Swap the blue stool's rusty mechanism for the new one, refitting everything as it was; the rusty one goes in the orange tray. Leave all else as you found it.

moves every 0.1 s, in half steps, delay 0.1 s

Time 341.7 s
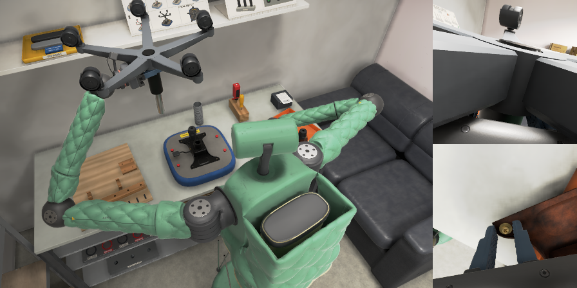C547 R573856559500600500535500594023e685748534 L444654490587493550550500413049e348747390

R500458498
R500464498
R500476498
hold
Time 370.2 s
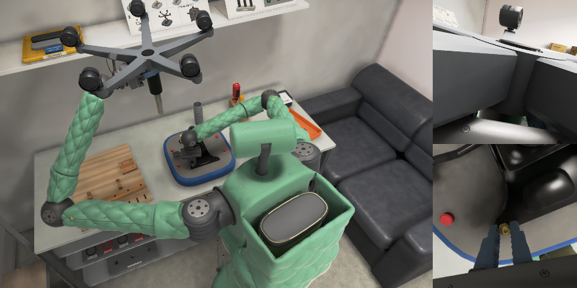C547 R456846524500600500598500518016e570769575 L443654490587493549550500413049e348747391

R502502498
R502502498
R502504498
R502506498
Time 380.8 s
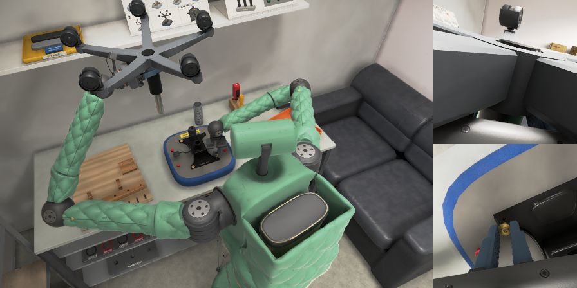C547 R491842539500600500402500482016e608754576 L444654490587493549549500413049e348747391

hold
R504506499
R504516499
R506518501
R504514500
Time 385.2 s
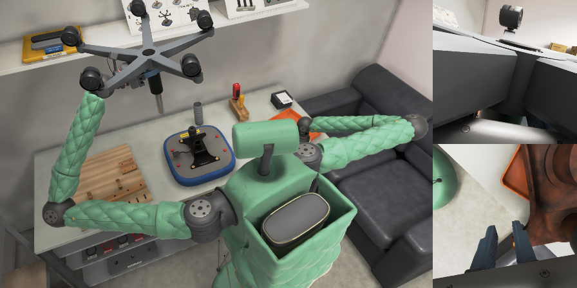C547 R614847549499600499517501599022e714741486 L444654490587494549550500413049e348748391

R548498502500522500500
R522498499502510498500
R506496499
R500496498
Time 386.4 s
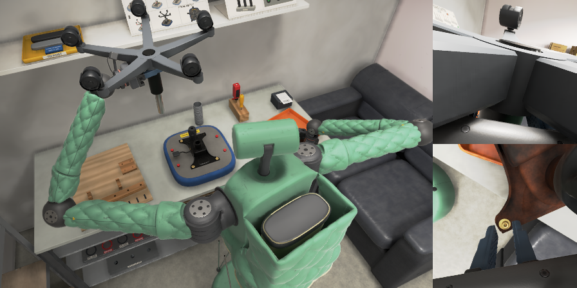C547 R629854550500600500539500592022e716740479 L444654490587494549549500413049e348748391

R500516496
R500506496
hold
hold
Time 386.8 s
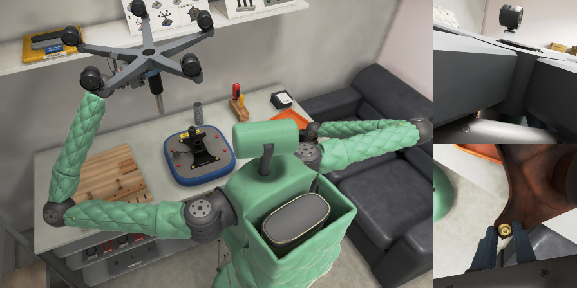C547 R629857550500600500539500592022e715740481 L444654490587494549549500413049e348748391

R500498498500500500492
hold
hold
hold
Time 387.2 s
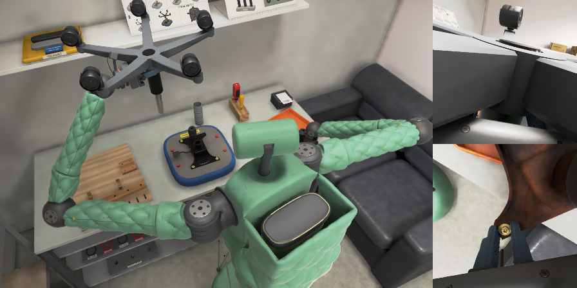C547 R629857550500600500539500592017e715740481 L444654490587494549550500413049e348748391

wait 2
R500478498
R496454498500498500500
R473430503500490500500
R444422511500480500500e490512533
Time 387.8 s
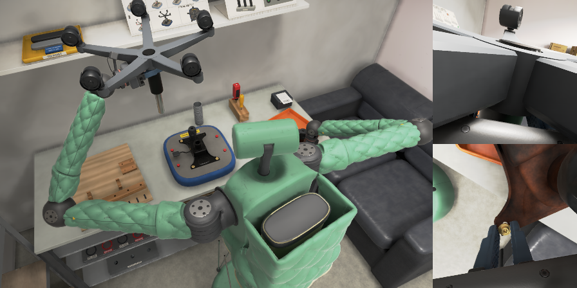C547 R628853550500600500538500592017e716739479 L444654490587494549550500413049e348748391

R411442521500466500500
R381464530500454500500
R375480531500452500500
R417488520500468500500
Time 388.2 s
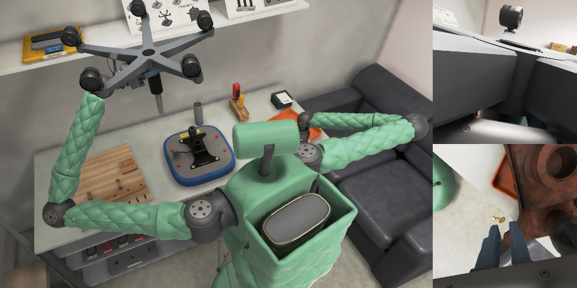C547 R611841554500600500516500599014e712742492 L444654490587494549550501413049e348748391

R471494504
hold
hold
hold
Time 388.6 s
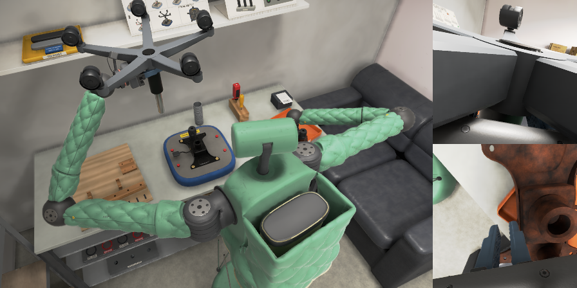C547 R600840557500600500502500600014e707743502 L444654491587493549549500413049e348748391

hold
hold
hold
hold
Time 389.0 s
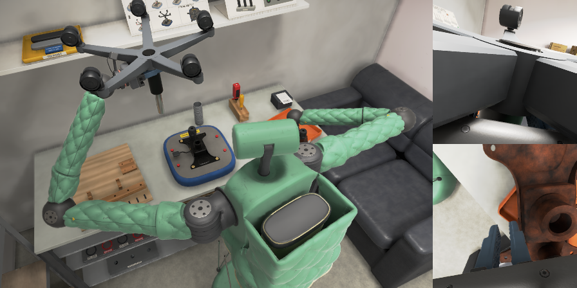C547 R600840557500600500502500600014e707743503 L444654490587494549550500413049e348748391

hold
R502492498500492500503 L503488492
R501486504500480500511
R501480512500466500500
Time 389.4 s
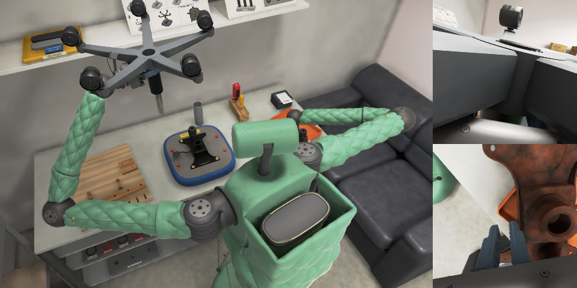C547 R600840557500600500502500600014e707743502 L444654490587494549549500413049e348748391

R502476518500454500509
R502472520500446500500
R503468523502442500508
R503466523502440500500
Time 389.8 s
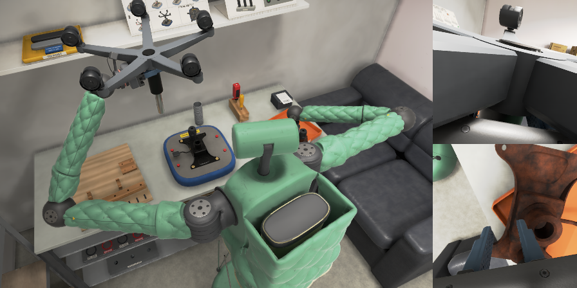C547 R601835561500600500469500595034e707743503 L444654491587494549550500413049e348748391

R503466521500440500509
R503468523500438500500e492506517
R503468523500438500509e492508517
R503466523500438500500e492506519
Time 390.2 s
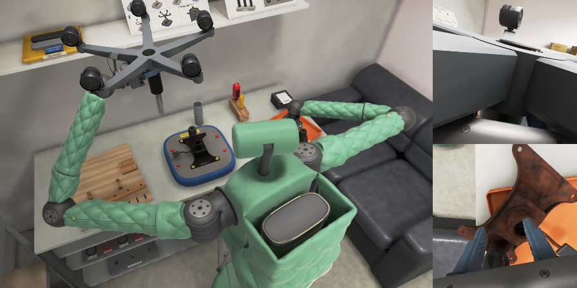C547 R601829566500600500431500572051e707742503 L444654490587494549550500413049e348748391

R503468523500442500507e492502517
R503470521500444500500e492502519
R504472517500450500503e490504519
R501478512500464500500
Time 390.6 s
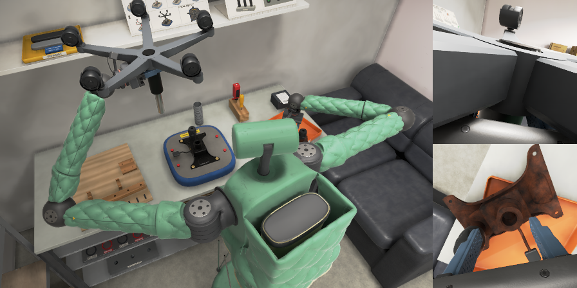C547 R602823572500600500406500535067e707743504 L444654490587494549549500413049e348748391

R499486508502476500500
R500492502502488500500
hold
hold
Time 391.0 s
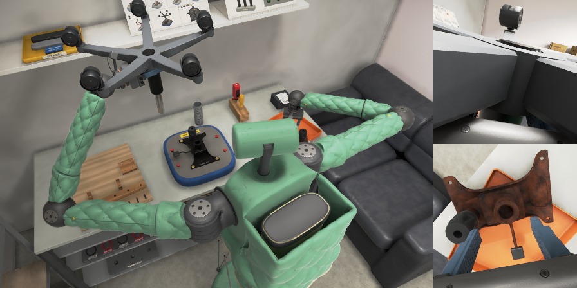C547 R602820574500600500401500516070e706743504 L444654490587494549550500413049e348748391

hold
hold
R499496496
R497494494
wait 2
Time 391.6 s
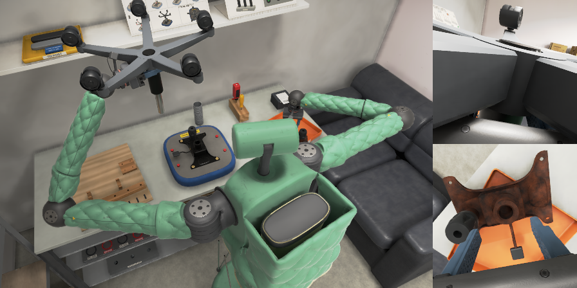C547 R602820574500600500401500516070e706743504 L444654490587494549550500413049e348748391

hold
R500514498
R500534498500500500497
R500554498
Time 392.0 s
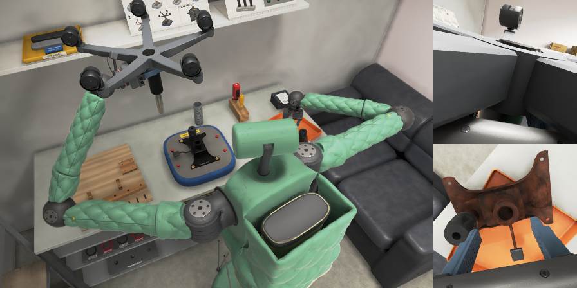C547 R602822574500600500401500516070e706743504 L444654490587494549549500413049e348748391

R500568500
R500572500
R500570498
R500556498500500500500
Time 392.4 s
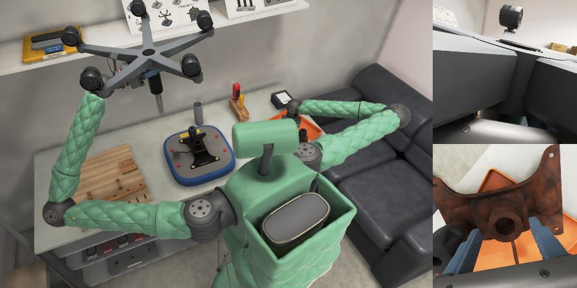C547 R602837574500600500401500516067e704743508 L444654491587494549549500413049e348748391

R500540498
R500518498
hold
hold
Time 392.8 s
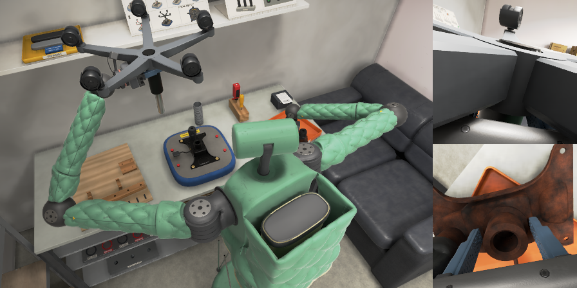C547 R602845575500600500401500516067e702744512 L444654490587494549549500413049e348748391

R500496496500500500460
R500496498500500500460
R500496498500500500460
R500496498500500500460
R500496498500500500490
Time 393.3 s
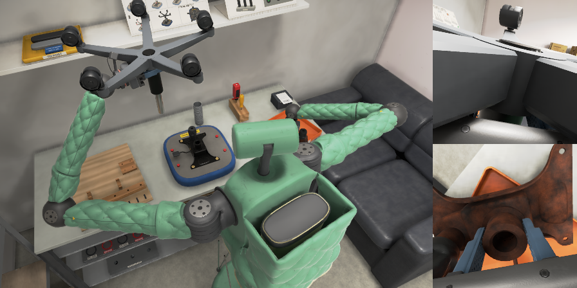C547 R602845575500600500401500516050e702744512 L444654490587494549550500413049e348748391

R500496498500500500490
R500496498500500500490
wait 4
R500478500
R500464504500504500500
R500460520502514498500
R502456534502526496500
